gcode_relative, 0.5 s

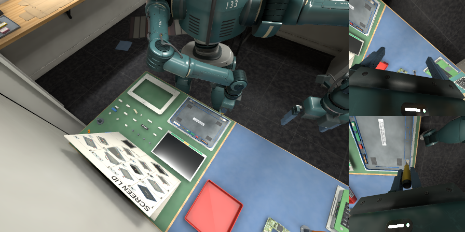R 313 137 115, 0 -1 -100, -99 14 0, 19. L 436 368 292, 0 0 -100, 0 100 0, 110. Base. Camera 755 20 802, -45 -15 -88, -23 97 -4

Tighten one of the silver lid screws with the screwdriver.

T1 G91 G1 X-1.6 Y5.5 Z-9.3 A0.3 B0.1 C1.9 S0.0
